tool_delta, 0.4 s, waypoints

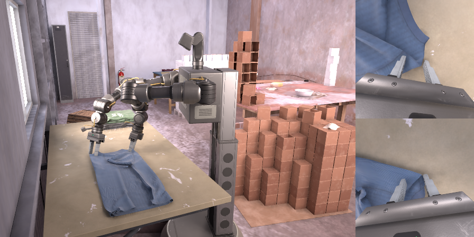R -502 645 1527, -17 94 -29, -77 6 63, 45. L -287 645 1603, -31 95 1, 16 4 99, 46. Base. Camera 1467, 0 27 96, 100 0 0

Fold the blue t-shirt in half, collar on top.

R499500503 L499500503 B500500500
